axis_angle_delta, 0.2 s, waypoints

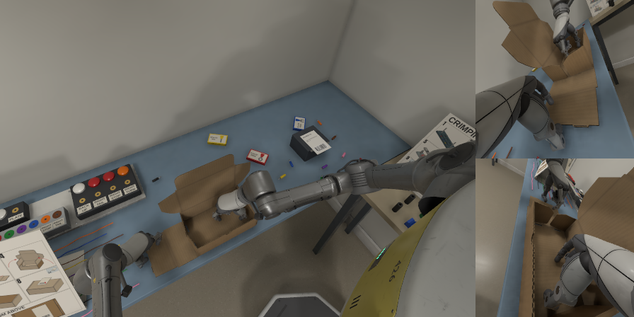R 522 -47 19, -5 -5 -100, 76 65 -7, 42, tips 12 10 131, 17 89 132, 7 47 80, -11 44 71. L 635 214 9, 5 -21 -98, -20 96 -21, 28, tips 15 -20 122, 17 -81 123, 6 -47 80, -11 -44 71. Base. Camera 224 261 927, 40 -46 -79, -74 -67 2

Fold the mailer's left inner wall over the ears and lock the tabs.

right position: -0.2 0.0 -1.1; rotation: -0.65 0.76 0.08 2.1; gripper: 5.1; thumb: 0.0 0.0 0.0; index: 0.0 1.9 -0.1; middle: 0.0 0.0 0.0; ring: 0.0 0.0 0.0
left position: -0.2 -0.7 -0.2; rotation: 0.53 0.62 -0.58 0.1; gripper: 2.8; thumb: 0.0 0.0 0.0; index: -0.1 0.0 0.1; middle: 0.0 0.0 0.0; ring: 0.0 0.0 0.0
base: 0.0 0.0 0.0
